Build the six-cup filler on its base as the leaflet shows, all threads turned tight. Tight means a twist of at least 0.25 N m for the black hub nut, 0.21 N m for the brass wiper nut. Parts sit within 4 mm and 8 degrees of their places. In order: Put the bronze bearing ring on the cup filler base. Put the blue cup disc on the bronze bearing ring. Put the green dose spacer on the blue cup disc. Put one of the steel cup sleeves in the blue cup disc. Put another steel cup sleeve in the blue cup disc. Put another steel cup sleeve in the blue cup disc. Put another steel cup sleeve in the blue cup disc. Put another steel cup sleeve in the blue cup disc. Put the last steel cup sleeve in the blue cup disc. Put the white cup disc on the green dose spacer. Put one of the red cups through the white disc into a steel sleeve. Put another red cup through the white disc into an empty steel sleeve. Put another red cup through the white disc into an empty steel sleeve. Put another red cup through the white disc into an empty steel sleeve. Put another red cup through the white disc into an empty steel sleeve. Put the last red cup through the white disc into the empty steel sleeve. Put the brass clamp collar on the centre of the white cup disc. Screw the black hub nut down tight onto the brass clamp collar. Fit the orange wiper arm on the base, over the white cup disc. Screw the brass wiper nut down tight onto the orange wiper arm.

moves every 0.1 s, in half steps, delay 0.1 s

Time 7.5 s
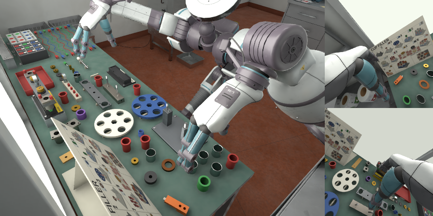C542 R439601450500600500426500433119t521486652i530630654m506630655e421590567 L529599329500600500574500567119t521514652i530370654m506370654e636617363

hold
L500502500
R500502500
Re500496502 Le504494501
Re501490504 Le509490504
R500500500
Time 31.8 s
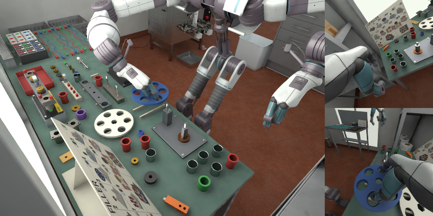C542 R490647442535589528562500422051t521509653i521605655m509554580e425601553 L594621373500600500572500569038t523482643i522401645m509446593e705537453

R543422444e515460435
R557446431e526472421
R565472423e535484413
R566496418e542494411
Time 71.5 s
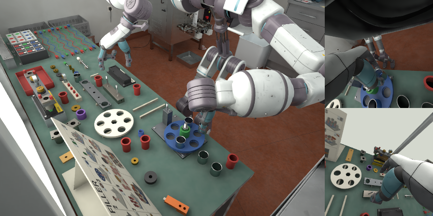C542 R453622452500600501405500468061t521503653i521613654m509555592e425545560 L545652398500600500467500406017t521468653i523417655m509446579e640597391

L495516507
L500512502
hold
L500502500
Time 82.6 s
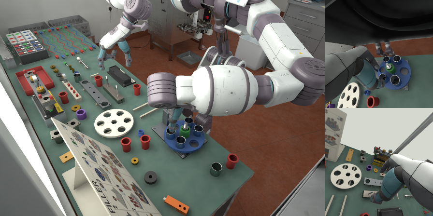C542 R453621452500600500405500468061t521503653i521613654m509555592e425545560 L518644392500600499473499404026t521475653i522409655m509446588e613592385

L578502432502476500500
L577516430500476500500m500500502e579486514
L576524433500476500500e573486515
L574526435500476500500e567490516
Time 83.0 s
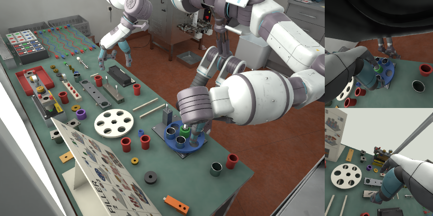C542 R453621452500600500405500468061t521503653i521613654m509555592e425545560 L535645377500600500491500400027t521475653i522409655m509446592e629589387

L573530438500476500500
L569530438500476500500
L561528448500480500500
L547526459498484500500
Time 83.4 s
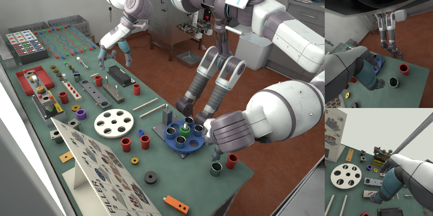C542 R453621452500600500405500468061t521503653i521613654m509555592e425545560 L550651364500600501509501400027t521475653i522409655m509446593e641588390

L526524476498490500500
L512520489
L502514498
L500510500
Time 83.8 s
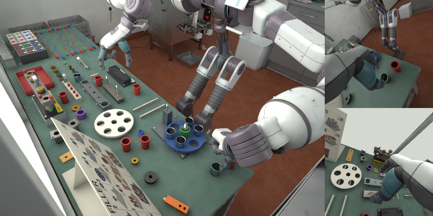C542 R453621452500600500405500468061t521503653i521613654m509555592e425545560 L555656359500600500515500401027t521475653i522409655m509446593e646588391

hold
hold
hold
L498524500t500502500i500498500
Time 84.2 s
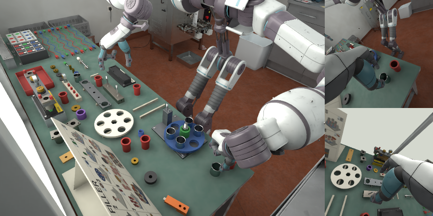C542 R453621452500600500405500468061t521503653i521613654m509555592e425545560 L555657359500600500515500401027t521475653i522409655m509446593e646588391

L498544500
L500546500
L500532498
L500520500e496500499
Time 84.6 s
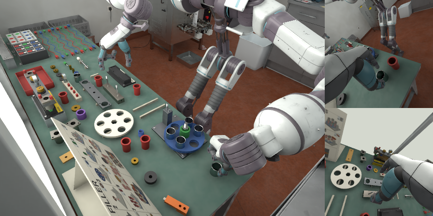C542 R453621452500600500405500468061t521503653i521613654m509555592e425545560 L555665359500600500515500401029t521476653i522407655m509446593e645590391

L500512500e498496498
L500506500
hold
hold
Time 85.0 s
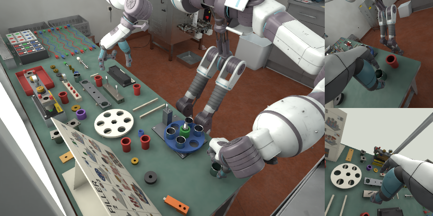C542 R453621452500600500405500468061t521503653i521613654m509555592e425545560 L555667359500600500515500401029t521476653i522407655m509446593e644590391

hold
Lt500497500i500502500
Lt500494500i500506500
hold
Lt500495500i501506500
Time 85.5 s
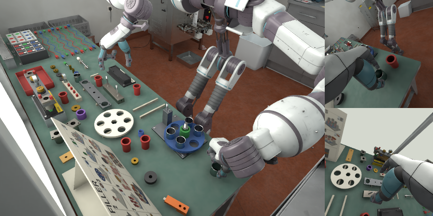C542 R453621452500600500405500468061t521503653i521613654m509555592e425545560 L555667359500600500515500401024t521473653i522411655m509446593e644590391

Lt500496500i501506500
Lt500496500i501506500
Lt500497499i500504499
Lt501488497i501512497m500500497
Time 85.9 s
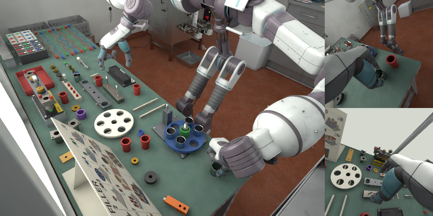C542 R453621452500600500405500468061t521503653i521613654m509555592e425545560 L555667359500600500515500401019t521470654i523415655m509446593e644590391

Lt502479494i503520494m500501496
Lt502477494i503522494
L497496503t502477494i504523493m500500496
L487476517500510500500m500500496
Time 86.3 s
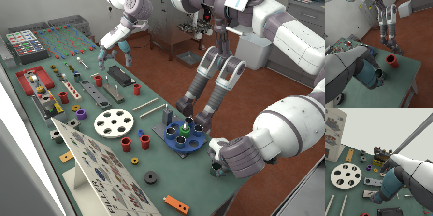C542 R453621452500600500405500468061t521503653i521613654m509555592e425545560 L555667359500600500515500401016t521468653i523417655m509447589e644590391

L475454536500522500500m500500496
L462440553500530500500t503477494m500500496
L452434563500534500500
L449434568500536498500m500500496
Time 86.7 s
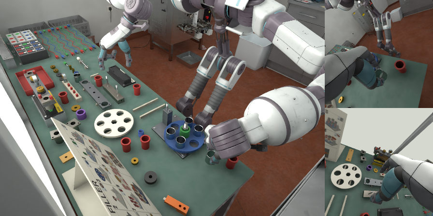C542 R453621452500600500405500468061t521503653i521613654m509555592e425545560 L549657368499600500498500400016t521468653i523417655m509446584e642589390

L449436570502536498500e454492485
L448438570502538500500m500499497e448490485
L448436570502538500500e444494485
L448440574502536500500e438496487
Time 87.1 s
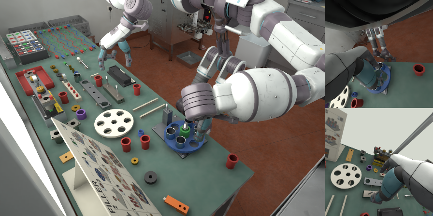C542 R453621452500600500405500468061t521503653i521613654m509555592e425545560 L538643383500600499470499405016t521468653i523417655m509446580e633588387

L445448577502536500500m500499499e432498488
L441468580502536500500e426490487
L441494580502538500500e422474488
L453534565502536500500e431480492
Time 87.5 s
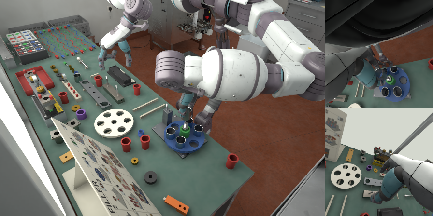C542 R453622452500600501405500468061t521503653i521613654m509555592e425545560 L526634400500600500445500416017t521468653i523417655m509444579e619587385

L466568544500534500500e446504497
L485584526500532500500e459508499
L494572509500526500500e473504500
L498548502500516500500e488506501
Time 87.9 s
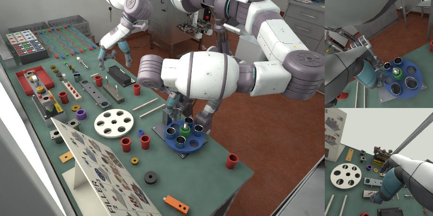C542 R453621452500600500405500468061t521503653i521613654m509555592e425545560 L520648409500600500426500433017t521468653i523417655m509444579e606585384

L500532502500508500500e496510501
L500518500t504477494e498504500
L500508500
L500502500
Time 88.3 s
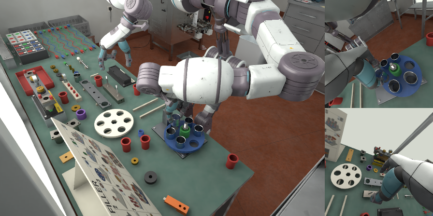C542 R453621452500600500405500468061t521503653i521613654m509555592e425545560 L520655409500600500422500437017t521468653i523417655m509444579e603587384

hold
hold
hold
L497510497510500490500e475494499
L496522493520500479500e455492499
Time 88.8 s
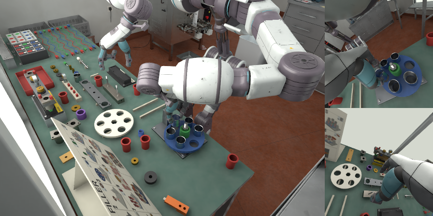C542 R453621452500600500405500468061t521503653i521613654m509555592e425545560 L520655409500600500422500437017t522468653i523417655m509444579e603587384

L494524491516500480500e457494501
L494516493508500488500e472492502
L495508497502500498500e486488501
L498504498495500505500e498484498
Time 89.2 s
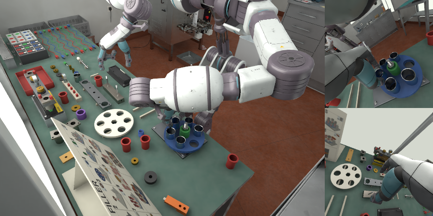C542 R453621452500600500405500468061t521503653i521613654m509555592e425545560 L519659408513599511423517438017t522468653i523417655m509444579e595585384

L505502503487500515500e526484497
L509502506482500522500
L509502506487500517500
L507504505494500509500
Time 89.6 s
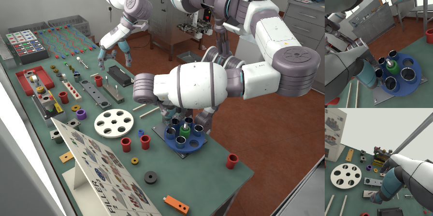C542 R453621452500600500405500468061t521503653i521613654m509555592e425545560 L519660408504600503422504437017t522468653i523417655m509444579e600582383

hold
hold
hold
hold
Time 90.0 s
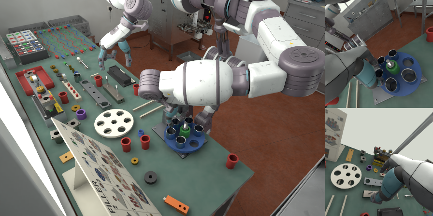C542 R453621452500600500405500468061t521503653i521613654m509555592e425545560 L520661409499600500422499437017t522468653i523417655m509444579e602582383

L502492500
L500484500
L500480500
L500480500
